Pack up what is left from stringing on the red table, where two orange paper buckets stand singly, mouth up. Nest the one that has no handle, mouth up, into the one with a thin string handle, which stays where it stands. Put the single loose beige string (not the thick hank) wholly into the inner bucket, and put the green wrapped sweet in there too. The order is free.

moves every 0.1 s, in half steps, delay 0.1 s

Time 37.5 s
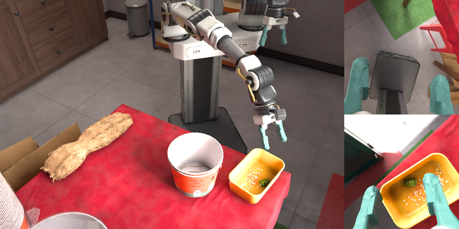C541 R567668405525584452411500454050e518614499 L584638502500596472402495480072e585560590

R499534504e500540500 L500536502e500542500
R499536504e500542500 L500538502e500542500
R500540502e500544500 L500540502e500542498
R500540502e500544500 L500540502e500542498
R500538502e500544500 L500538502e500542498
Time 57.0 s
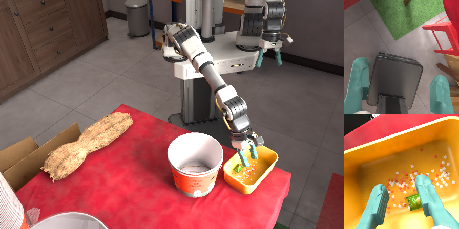C541 R556699416531589467427500431033e505627499 L584658502500596472402495480072e585585592

R500456502e500462498 L498458502e500458498
R500460502e500464498 L498460502e501458496
R500466502e500466498 L500466502e499456494
R500478502e503476496 L500478502e499464492
L500492502
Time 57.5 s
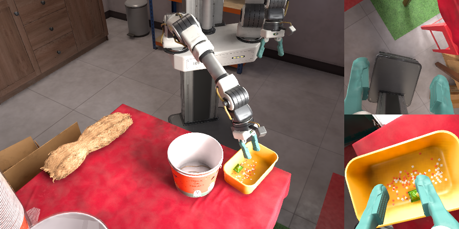C541 R556689416531589467427500431033e505617499 L584648502500596472402495480072e585573591

hold
hold
hold
hold
R491506505505498505515
R482516509510494510500
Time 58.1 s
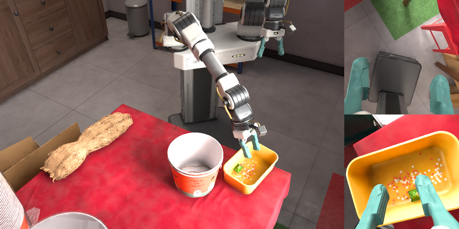C541 R556689416531590468427500431033e505616498 L584648502500596472402495480072e585571591

R473528514515492517500
R467538516519490520500
R471552515517490517500
R478564512514492515500
R486566508
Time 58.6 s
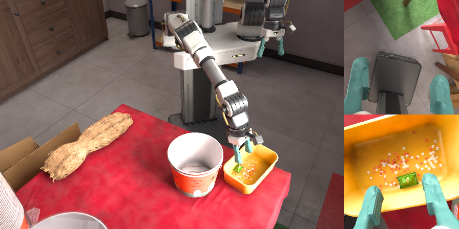C541 R549700419519597483433500426048e508626496 L584648502500596472402495480072e585571591

R495558503
R500540502500500500500
R499526504
R500518502
R500516502
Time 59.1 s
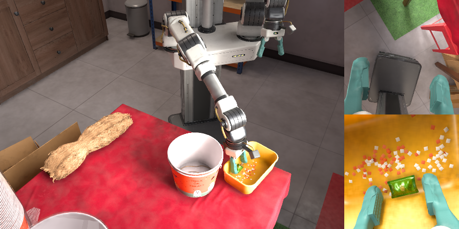C541 R548712420517597485434500425048e509634495 L584648502500596472402495480072e585571591

hold
R500502502
R500500502500500500485
hold
hold
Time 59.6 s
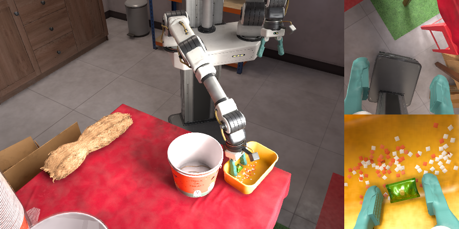C541 R548714420517597485434500425048e510635495 L584648502500596472402495480072e585571591

hold
hold
hold
hold
hold
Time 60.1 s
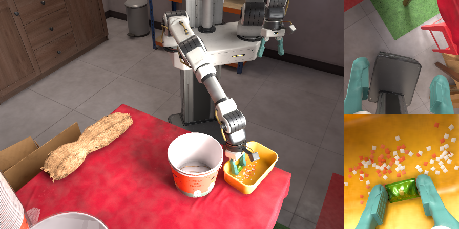C541 R548714420517597485434500425035e510635495 L584648502500596472402495480072e585571591

hold
R498476500
R498450500498500502500
R498428500489492502500
R500420502481480505500
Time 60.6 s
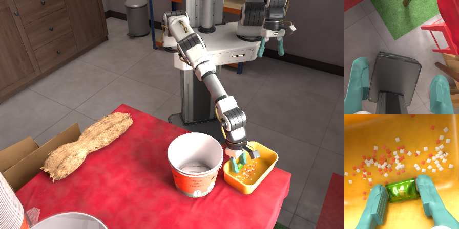C541 R548709420517597485434500425035e509632496 L584648502500596472402495480072e585571591

R500408500478474510500
R498402500479472515500
R498402500479470515500
R498404500479470515500
R500402498479472515500
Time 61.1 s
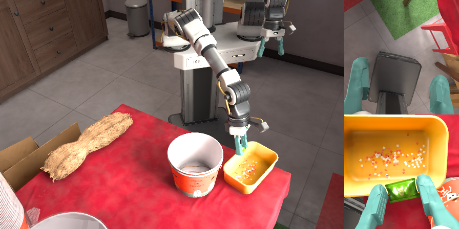C541 R547686419513595470453480414035e506611501 L584648502500596472402495480072e585571591

R500400498481472517500
R498404500480472519500
R494406499480472519500
R475414490482472521500
R455432480486474524500
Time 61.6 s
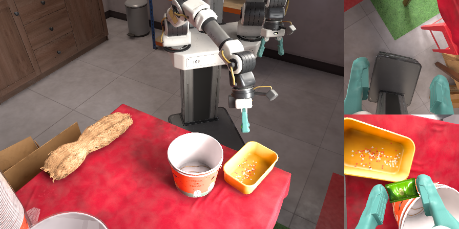C541 R547661419509589456481458411035e505597509 L584648502500596472402495480072e585571591

R432460472487476526500
R415484465491476527500
R411496464495476530500
R411498464499476530500
R409500464501476531500
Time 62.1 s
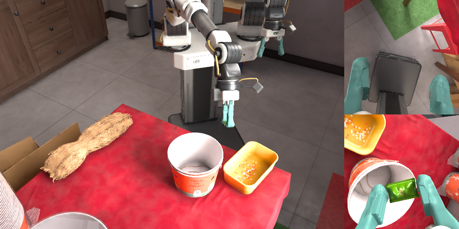C541 R529651411499586448513449415035e500595509 L584648502500596472402495480072e585571591

R409506464501474529500
R424528470501474529500e473530479
R441554479501474529500
R467572490508476526500
R490576500514480523500
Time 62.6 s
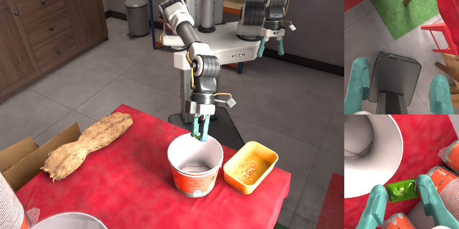C541 R507659402488585448547459422035e493604503 L584648502500596472402495480072e585571591

R501566504515484519500
R501550504510490512500
R501528504505496507500
R500510502502498502500
hold
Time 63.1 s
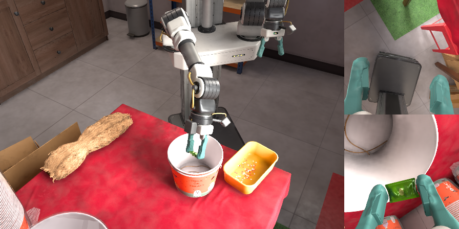C541 R507673402482588455559473424035e496611499 L584648502500596472402495480072e585571591

hold
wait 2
R502496502
R504496503
hold
hold
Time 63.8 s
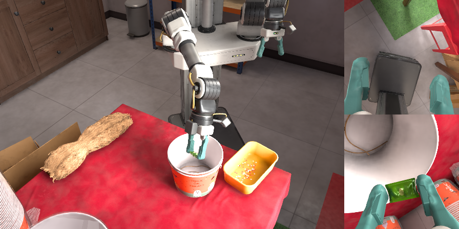C541 R507673402483588455560473424035e496611499 L584648502500596472402495480072e585571591

R500498502
hold
R500512502
R498538502
R496562501
R498578502
R499586504
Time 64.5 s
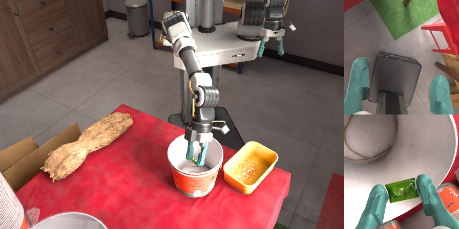C541 R507685401483588455560473424035e496616497 L584648502500596472402495480072e585571591

R499582504
R500570502
R502552502
R502538502
R500530502
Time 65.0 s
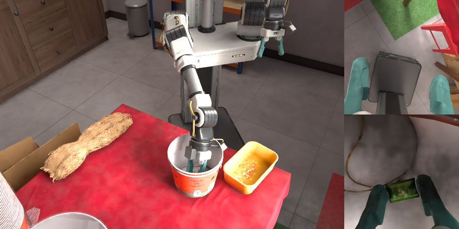C541 R507702401483588455560473424035e498626495 L584648502500596472402495480072e585571591

R500520502500500500509
R500508502
R500500502
hold
hold
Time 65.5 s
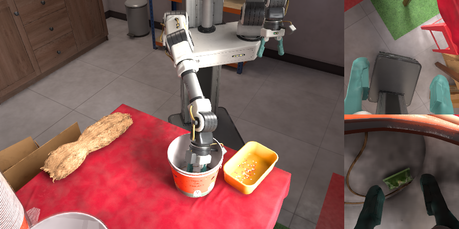C541 R507705401483588455560473424044e498628495 L584648502500596472402495480072e585571591

hold
hold
hold
hold
hold
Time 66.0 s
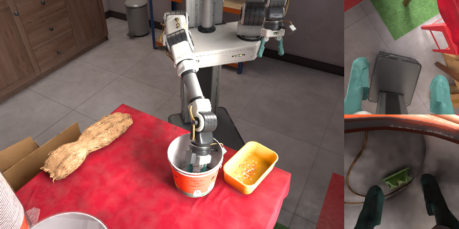C541 R507705401483588455560473424044e498628495 L584648502500596472402495480072e585571591

R500472502
R500442502
R500414502
R502400502
R502390502
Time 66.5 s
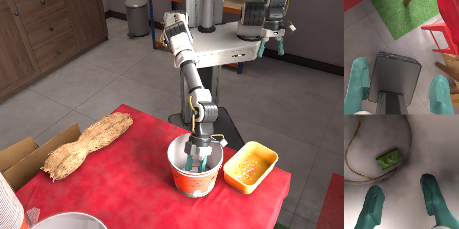C541 R507690401483588455560473424044e497618497 L584648502500596472402495480072e585571591

R499390506500500500514
R498394520e485442526
R497402540500500500528e486428536
R495412560
R495426572
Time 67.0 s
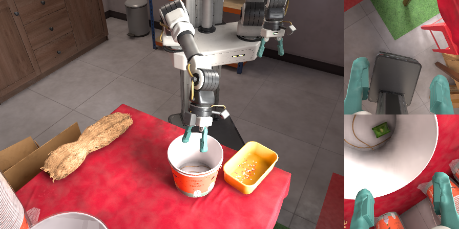C541 R506666407483587454560473425072e494605503 L584648502500596473402495480072e585572591

R494440566
R497456550
R499478528
hold
hold
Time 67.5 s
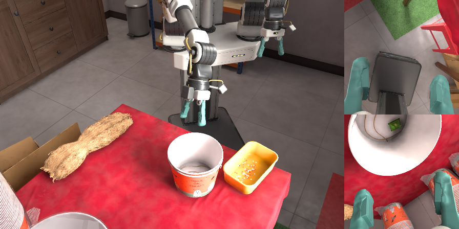C541 R506654419483587455560473425072e492589515 L584648502500596472402495480072e585572591

hold
hold
hold
hold
hold
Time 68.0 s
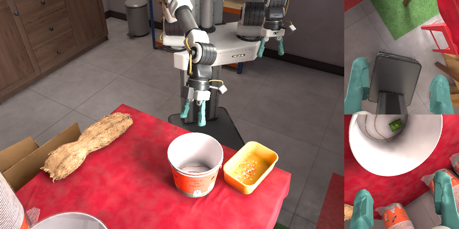C541 R505655419483588455560473425072e492589515 L584648502500596472402495480072e585572591

hold
hold
hold
hold
hold
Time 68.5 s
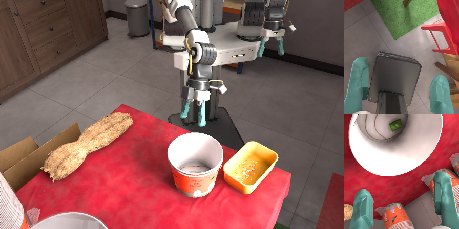C541 R505655419483588455560473425072e492589515 L584648502500596472402495480072e585572591

done
